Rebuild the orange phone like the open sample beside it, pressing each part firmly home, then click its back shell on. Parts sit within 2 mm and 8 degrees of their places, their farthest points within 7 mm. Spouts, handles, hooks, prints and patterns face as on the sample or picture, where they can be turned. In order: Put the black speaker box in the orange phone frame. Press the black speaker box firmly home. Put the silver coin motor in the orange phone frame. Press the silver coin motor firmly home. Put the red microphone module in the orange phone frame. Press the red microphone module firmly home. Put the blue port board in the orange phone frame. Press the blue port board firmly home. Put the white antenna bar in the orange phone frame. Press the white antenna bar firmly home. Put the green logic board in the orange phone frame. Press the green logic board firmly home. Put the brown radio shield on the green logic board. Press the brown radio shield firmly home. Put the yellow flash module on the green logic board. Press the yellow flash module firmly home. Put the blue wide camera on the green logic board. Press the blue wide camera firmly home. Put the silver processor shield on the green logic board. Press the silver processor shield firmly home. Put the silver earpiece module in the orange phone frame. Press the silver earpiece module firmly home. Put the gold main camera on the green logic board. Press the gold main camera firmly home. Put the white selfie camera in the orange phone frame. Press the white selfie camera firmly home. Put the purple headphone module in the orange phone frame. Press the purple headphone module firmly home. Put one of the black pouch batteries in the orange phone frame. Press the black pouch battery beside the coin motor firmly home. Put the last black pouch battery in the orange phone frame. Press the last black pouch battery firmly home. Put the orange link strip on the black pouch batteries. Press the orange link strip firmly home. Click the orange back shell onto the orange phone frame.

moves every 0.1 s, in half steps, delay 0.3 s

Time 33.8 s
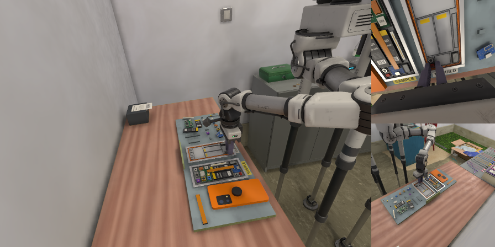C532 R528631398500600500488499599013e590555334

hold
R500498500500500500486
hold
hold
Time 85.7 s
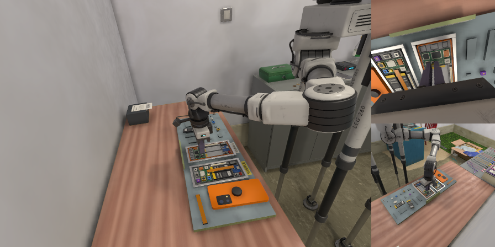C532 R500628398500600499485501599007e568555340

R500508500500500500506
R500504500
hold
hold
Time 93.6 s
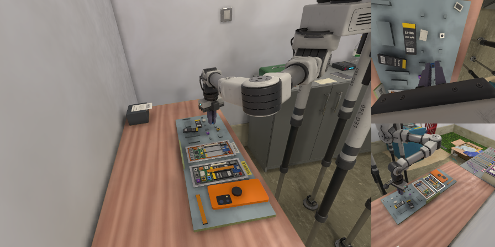C532 R516625444500600500591500541010e540554360

R466500392498516500500
R468500391500516498500
R468500393500516500500
R472500403500516500500
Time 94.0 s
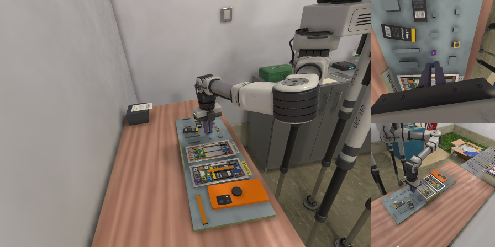C532 R509625423500600500595500531010e554553348

R475502415498514500500
R481506436498510500500
R488510457500506500500
R493510481500504500500
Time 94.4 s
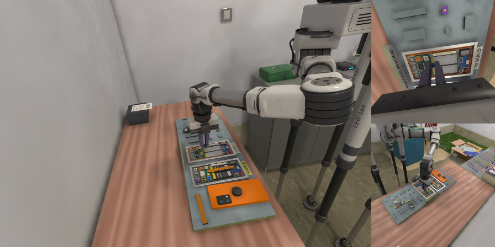C532 R504625405500600500598500521010e566552341

R497508492
hold
R500502500
hold
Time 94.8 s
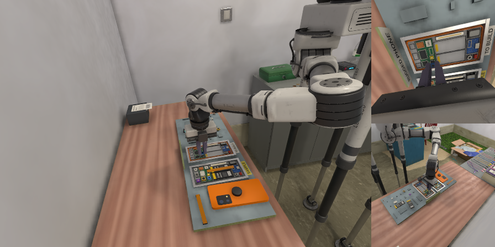C532 R500627395500600500599500516010e570552339

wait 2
R498504500500504500500
R498508500500506500500
R498510500
R500510500500502500500
R500510500
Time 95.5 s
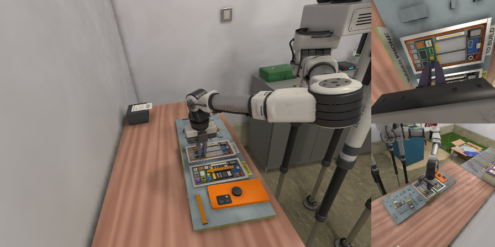C532 R500628395500600500599500515010e570552339

R500508500500500500505
R500504500
hold
hold
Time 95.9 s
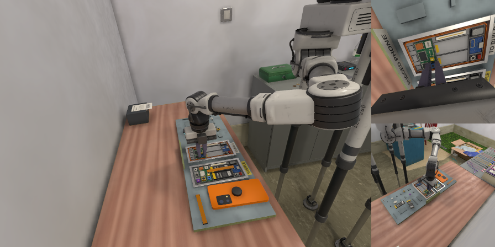C532 R500630395500600500599500512010e570553339

hold
hold
R500494500
R500488500
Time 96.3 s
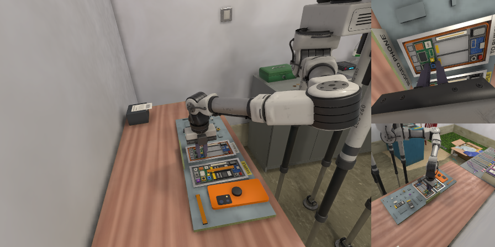C532 R500630395500600500599500513015e570553339

R500488500
hold
hold
R500500500500500500485
hold
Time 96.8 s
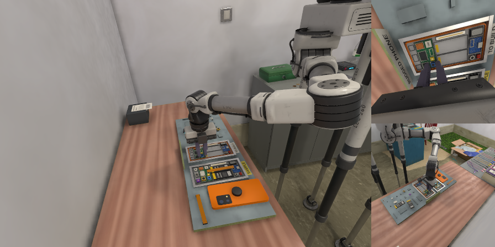C532 R500629395500600500599500513015e570553339

hold
hold
hold
hold
hold
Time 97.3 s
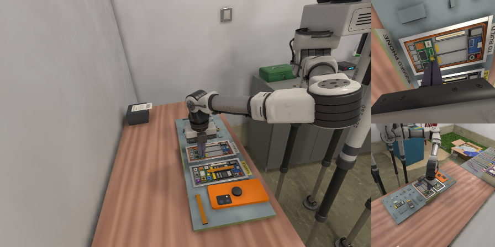C532 R500629395500600500599500513000e570552339

R500506500
R500514500
R500522500
R500526500
R500534500
R500542500
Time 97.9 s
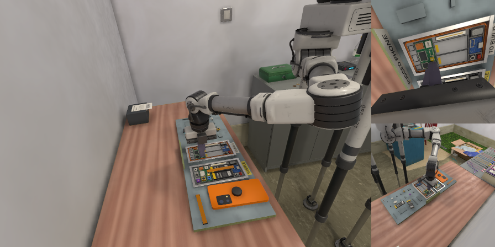C532 R500630395500600500599500513000e570553339

hold
R500542500
Re498524500
hold
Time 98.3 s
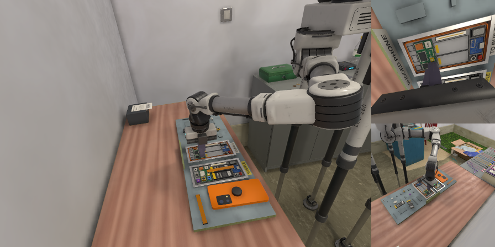C532 R500630395499600500599501513000e569553339

hold
hold
R500520500
R500500500500500498528
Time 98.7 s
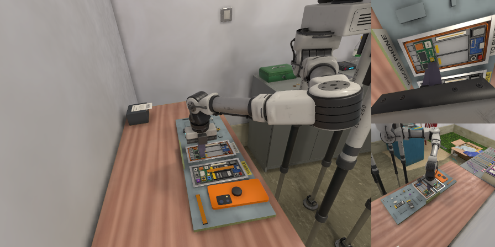C532 R500630395499600500599501513000e570554339

R500494500
R500490502
R501484510
R501482518500502500500
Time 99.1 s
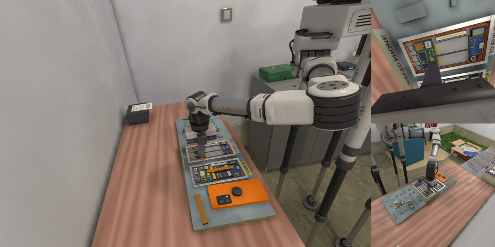C532 R500630395500600499599500513000e570553339

R503486536
R506490554500504500500
R507496574500504500500
R509498588500504500500
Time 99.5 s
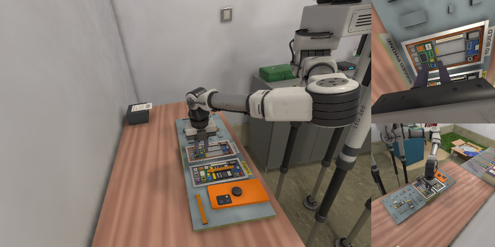C532 R500627397500600499599500512028e569552340

R510500598500504500500e442510531
R511500602502506500500
R509502604502506500500
R509500604500506500500
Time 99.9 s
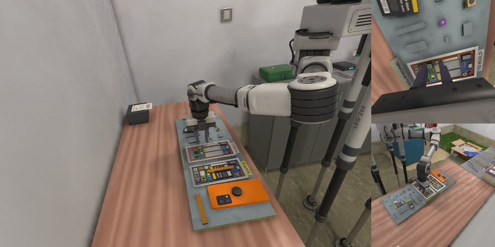C532 R502626413500600499600500509028e561551344

R511500603500506500500
R511500602500506500500
R510502600
R510502596500504500500
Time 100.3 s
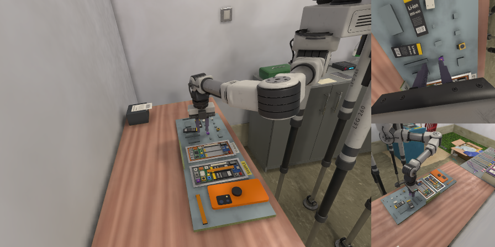C532 R504626434500600499600500505028e547553353

R508500586502506500500
R506500570
R505504550
R505506532500502500500
